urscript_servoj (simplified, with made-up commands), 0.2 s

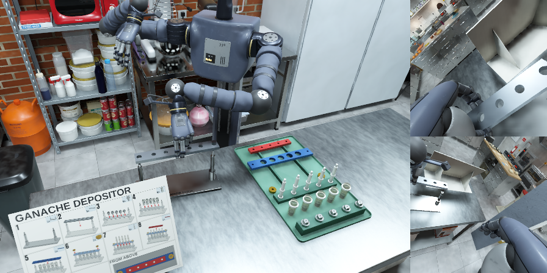R joints 88 73 -44 137 -92 103 -120, 380 -270 402, 0 0 -100, 100 0 0, 96, tips 15 -12 123, 21 106 124, 4 106 125, -13 107 122, -28 104 102. L joints 72 12 -72 84 34 -108 96, 610 54 196, 0 -2 -100, -78 -62 1, 38, tips 17 -20 124, 23 -73 125, 7 -73 125, -10 -43 56, -22 -42 51. Torso joints 830. Base. Camera 1364 475 914, -74 -31 -60, -40 92 2
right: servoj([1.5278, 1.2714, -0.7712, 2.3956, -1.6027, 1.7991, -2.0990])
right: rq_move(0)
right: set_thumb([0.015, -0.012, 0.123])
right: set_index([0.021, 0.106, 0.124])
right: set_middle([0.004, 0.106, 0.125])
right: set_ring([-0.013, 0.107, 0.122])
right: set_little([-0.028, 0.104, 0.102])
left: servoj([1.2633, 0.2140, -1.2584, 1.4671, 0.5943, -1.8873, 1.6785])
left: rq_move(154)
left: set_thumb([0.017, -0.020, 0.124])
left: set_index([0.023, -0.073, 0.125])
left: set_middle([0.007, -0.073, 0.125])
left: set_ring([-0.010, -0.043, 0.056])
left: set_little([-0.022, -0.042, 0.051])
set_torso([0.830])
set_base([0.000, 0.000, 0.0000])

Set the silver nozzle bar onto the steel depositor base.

right: servoj([1.5298, 1.2694, -0.7709, 2.3977, -1.6015, 1.8014, -2.0956])
left: servoj([1.2585, 0.2158, -1.2595, 1.4700, 0.5912, -1.8822, 1.6771])
left: rq_move(193)
left: set_thumb([0.019, -0.054, 0.113])
left: set_index([0.022, -0.056, 0.121])
left: set_middle([0.006, -0.057, 0.120])
left: set_ring([-0.011, -0.042, 0.056])
set_base([0.000, 0.000, -0.0002])
